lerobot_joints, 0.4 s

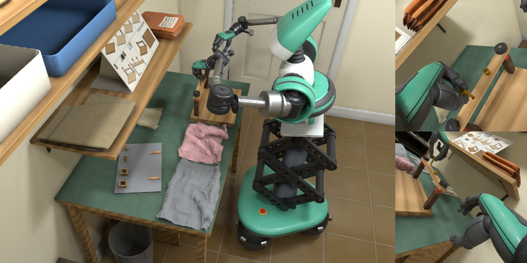R joints 74 96 -78 91 165 -55 -92, 479 -415 163, 31 40 -86, 52 69 51, 52, tips 15 13 124, 24 81 125, 6 81 125, -10 40 66, -22 39 60. L joints 112 28 -96 112 56 -61 67, 504 -75 209, 15 -9 -98, -85 49 -18, 8, tips 14 -32 125, 24 -55 126, 6 -55 125, -10 -42 58, -20 -39 53. Torso joints 198. Base. Camera 133 1469 1286, 18 -72 -67, -97 -25 0
{"right_j1.pos": 74.3, "right_j2.pos": 96.2, "right_j3.pos": -78.3, "right_j4.pos": 90.8, "right_j5.pos": 164.9, "right_j6.pos": -55.5, "right_j7.pos": -92.3, "right_grip.pos": 54, "right_thumb_x.pos": 15.1, "right_thumb_y.pos": 13.4, "right_thumb_z.pos": 124.4, "right_index_x.pos": 24.1, "right_index_y.pos": 80.7, "right_index_z.pos": 125.3, "right_middle_x.pos": 6.5, "right_middle_y.pos": 80.6, "right_middle_z.pos": 125.1, "right_ring_x.pos": -9.9, "right_ring_y.pos": 40.0, "right_ring_z.pos": 65.8, "right_little_x.pos": -21.7, "right_little_y.pos": 39.1, "right_little_z.pos": 59.7, "left_j1.pos": 111.7, "left_j2.pos": 27.6, "left_j3.pos": -95.7, "left_j4.pos": 112.5, "left_j5.pos": 56.4, "left_j6.pos": -61.1, "left_j7.pos": 67.0, "left_grip.pos": 8, "left_thumb_x.pos": 14.3, "left_thumb_y.pos": -31.6, "left_thumb_z.pos": 124.8, "left_index_x.pos": 24.1, "left_index_y.pos": -54.7, "left_index_z.pos": 126.5, "left_middle_x.pos": 5.8, "left_middle_y.pos": -54.7, "left_middle_z.pos": 125.2, "left_ring_x.pos": -9.6, "left_ring_y.pos": -42.0, "left_ring_z.pos": 58.4, "left_little_x.pos": -20.4, "left_little_y.pos": -38.6, "left_little_z.pos": 53.5, "t1.pos": 197.9, "forward.pos": 0.0, "left.pos": 0.0, "turn_left.pos": 0.0}

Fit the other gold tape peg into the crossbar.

{"right_j1.pos": 74.3, "right_j2.pos": 96.2, "right_j3.pos": -78.3, "right_j4.pos": 90.8, "right_j5.pos": 164.9, "right_j6.pos": -55.5, "right_j7.pos": -92.3, "right_grip.pos": 55, "right_thumb_x.pos": 15.4, "right_thumb_y.pos": 13.3, "right_thumb_z.pos": 124.4, "right_index_x.pos": 23.9, "right_index_y.pos": 81.3, "right_index_z.pos": 125.4, "right_middle_x.pos": 6.4, "right_middle_y.pos": 81.2, "right_middle_z.pos": 125.1, "right_ring_x.pos": -9.9, "right_ring_y.pos": 39.9, "right_ring_z.pos": 65.8, "right_little_x.pos": -21.5, "right_little_y.pos": 39.1, "right_little_z.pos": 59.7, "left_j1.pos": 111.5, "left_j2.pos": 27.6, "left_j3.pos": -95.7, "left_j4.pos": 111.4, "left_j5.pos": 58.0, "left_j6.pos": -60.6, "left_j7.pos": 65.2, "left_grip.pos": 0, "left_thumb_x.pos": 15.7, "left_thumb_y.pos": -38.8, "left_thumb_z.pos": 123.2, "left_index_x.pos": 22.6, "left_index_y.pos": -48.7, "left_index_z.pos": 124.5, "left_middle_x.pos": 6.5, "left_middle_y.pos": -53.5, "left_middle_z.pos": 124.1, "left_ring_x.pos": -9.7, "left_ring_y.pos": -41.8, "left_ring_z.pos": 58.4, "left_little_x.pos": -20.4, "left_little_y.pos": -39.3, "left_little_z.pos": 53.6, "t1.pos": 197.9, "forward.pos": 0.0, "left.pos": 0.0, "turn_left.pos": 0.0}
